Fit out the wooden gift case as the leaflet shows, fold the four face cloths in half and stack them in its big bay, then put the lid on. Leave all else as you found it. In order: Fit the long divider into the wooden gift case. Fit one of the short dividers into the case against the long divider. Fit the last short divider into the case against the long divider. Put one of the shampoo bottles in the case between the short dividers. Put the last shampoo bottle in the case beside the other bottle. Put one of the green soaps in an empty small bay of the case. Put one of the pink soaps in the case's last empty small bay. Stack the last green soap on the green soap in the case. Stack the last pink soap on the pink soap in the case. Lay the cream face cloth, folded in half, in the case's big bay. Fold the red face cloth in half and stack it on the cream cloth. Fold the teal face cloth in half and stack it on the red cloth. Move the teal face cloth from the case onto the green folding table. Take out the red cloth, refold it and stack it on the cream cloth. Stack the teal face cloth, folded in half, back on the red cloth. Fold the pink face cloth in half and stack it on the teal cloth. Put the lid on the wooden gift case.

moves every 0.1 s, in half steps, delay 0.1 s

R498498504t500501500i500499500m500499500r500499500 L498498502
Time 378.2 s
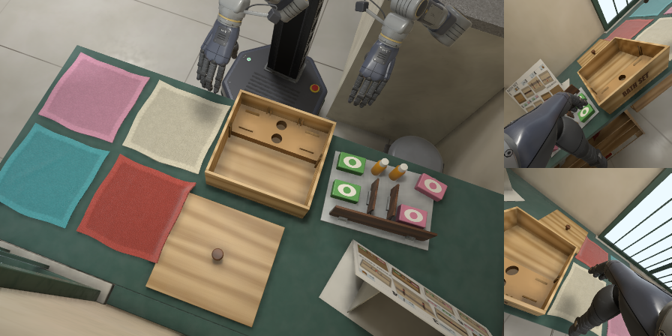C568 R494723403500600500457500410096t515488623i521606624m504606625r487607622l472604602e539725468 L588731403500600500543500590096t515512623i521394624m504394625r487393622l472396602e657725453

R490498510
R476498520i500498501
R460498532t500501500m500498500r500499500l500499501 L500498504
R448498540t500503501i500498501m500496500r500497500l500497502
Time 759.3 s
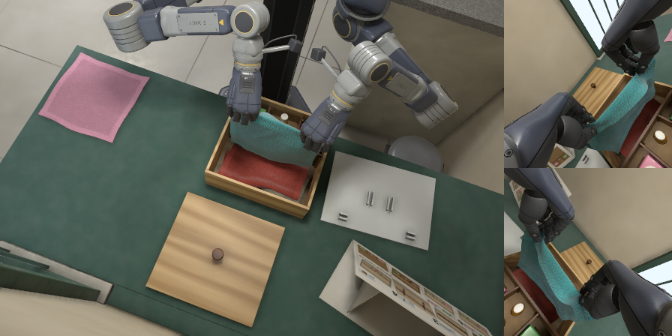C568 R510715366500600499498499400000t517534624i521550626m504547625r487547621l473549609e438690408 L547715351500600500566500575000t518463623i522446627m503452626r488453622l473451609e626711377

hold
hold
hold
hold
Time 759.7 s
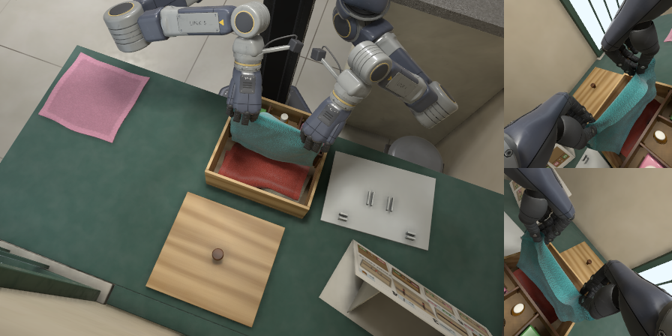C568 R510715366500600499498499400000t517534624i521550626m504547625r487547621l473549609e438690408 L547715351500600500566500575000t518463623i522446627m503452626r488453622l473451609e626711377

hold
hold
hold
hold
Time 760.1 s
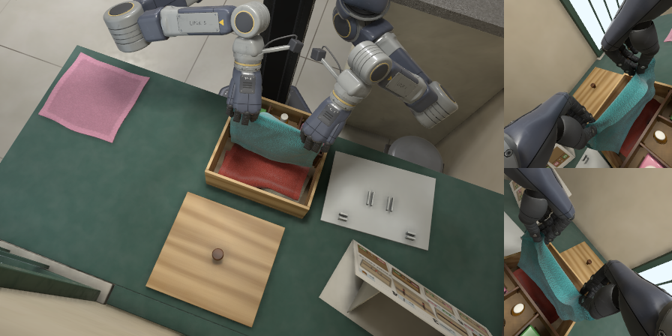C568 R510715366500600499498499400000t517534624i521550626m504547625r487547621l473549609e438690408 L547715351500600500566500575000t518463623i522446627m503452626r488453622l473451609e626711377

hold
hold
hold
hold
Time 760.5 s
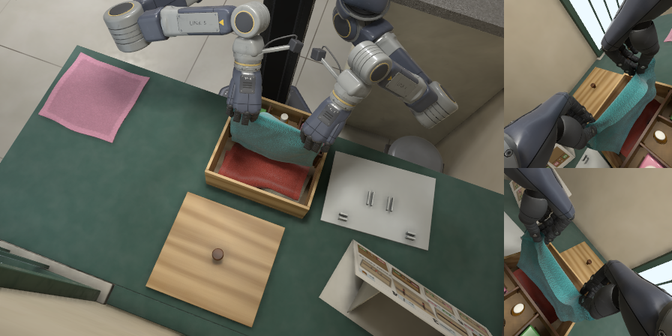C568 R510715366500600499498499400000t517534624i521550626m504547625r487547621l473549609e438690408 L547715351500600500566500575000t518463623i522446627m503452626r488453622l473451609e626711377

hold
hold
hold
R501504510502500500500 L501502510
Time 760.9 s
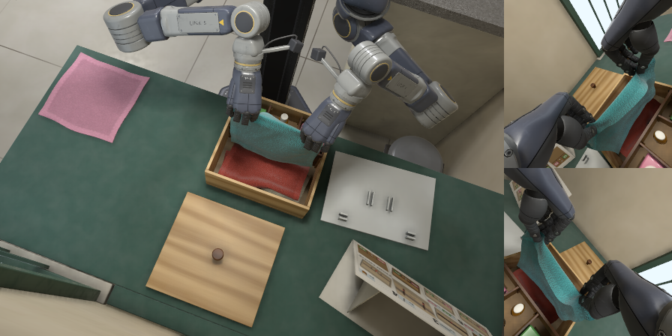C568 R510715366500600499498499400000t517534624i521550626m504547625r487547621l473549609e438690408 L547715351500600500566500575000t518463623i522446627m503452626r488453622l473451609e626711377

R502508518 L504508519500502500500e511504509
R505512525 L508512523
R507516527500500498500 L507516525
R504522521 L506520521
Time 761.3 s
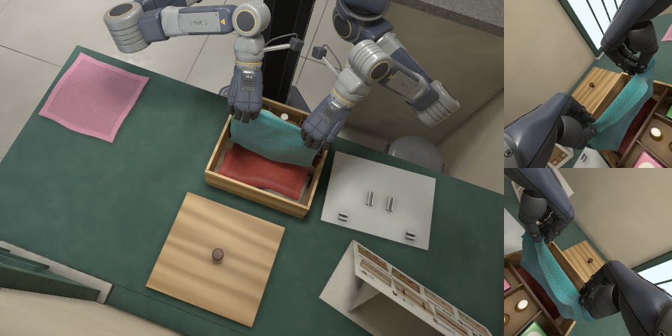C568 R512717369500600500498500400000t517534624i521550626m504547625r487547621l473549609e438691408 L548717355500600500566500575000t518463623i522446627m503452626r488453622l473451609e628713379

R499524510 L501522510
R496522496 L496522496
R492518483 L494520485
R490516477500498500500 L490516479
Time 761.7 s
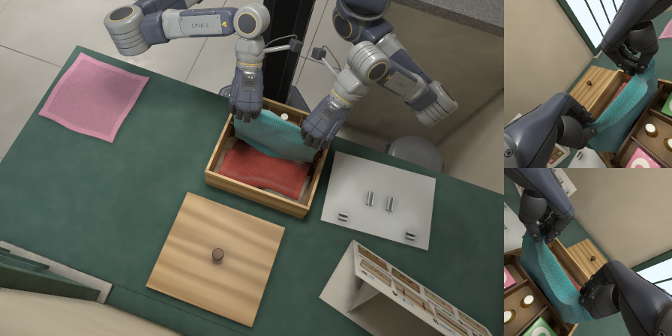C568 R512722370501600501498501400000t517534624i521550626m504547625r487547621l473549609e437694408 L548722355500600500566500575000t518463623i522446627m503452626r488453622l473451609e628717381

R489514475 L489514475
R489514475 L491512475500498500500
R488514477e496506504 L490512477
R488516477e491508505 L490516479
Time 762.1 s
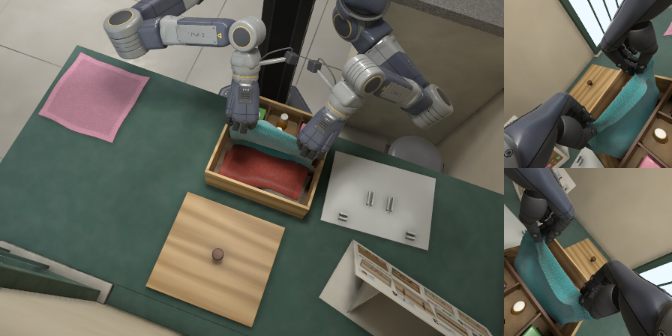C568 R510726363501600501499501400000t517534624i521550626m504547625r487547621l473549609e436697409 L546726350500600500566500576000t518463623i522446627m503452626r488453622l473451609e626719379

R488518479500498500500e496510504 L492520479
R490522481 L492522481
R492522481 L492522481500498500500
R492522481 L492522481
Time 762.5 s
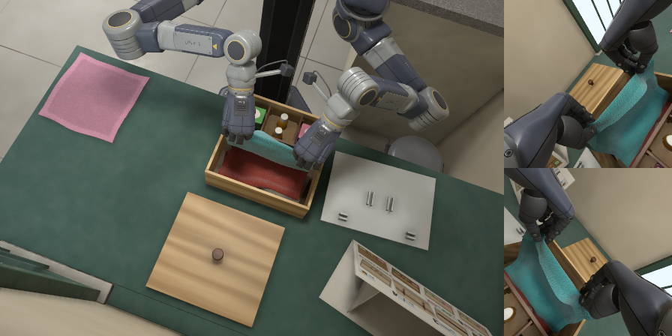C568 R508731358500600501500501400000t517534624i521550626m504547625r487547621l473549609e435699409 L544731345500600500565500576000t518463623i522446627m503452626r488453622l473451609e625722379

R492524481 L492522481
R490524481 L492522481e496508500
R490522481498498500500 L492522481e496506500
R490522481 L492522483
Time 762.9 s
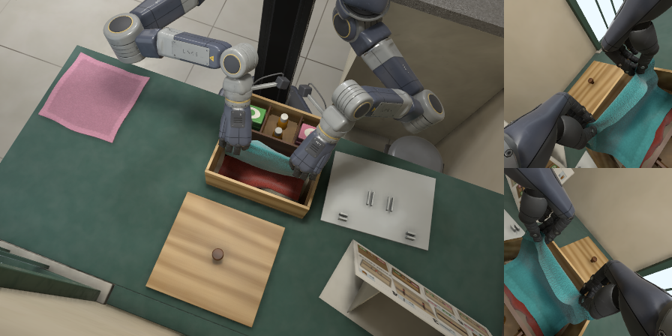C568 R506736353500600501500501400000t517534624i521550626m504547625r487547621l473549609e435703410 L542736340500600501565500576000t518463623i522446627m503452626r488453622l473451609e624724379

R490522481 L492522483498498500500
R490524481 L492522481
R492524481500498500500 L492522481
R492522481 L492522483
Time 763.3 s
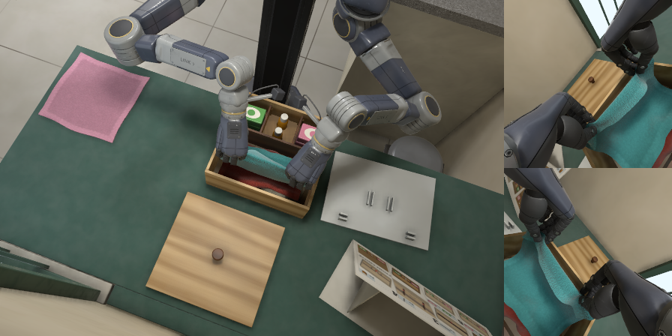C568 R504741349500600501501501400000t517534624i521550626m504547625r487547621l473549609e434706410 L541741335500600500564500577000t518463623i522446627m503452626r488453622l473451609e622727379

R492520483 L492520483500498500500
R494516485 L494516485
R495512489e500500500 L495512491
R496506496 L498506496
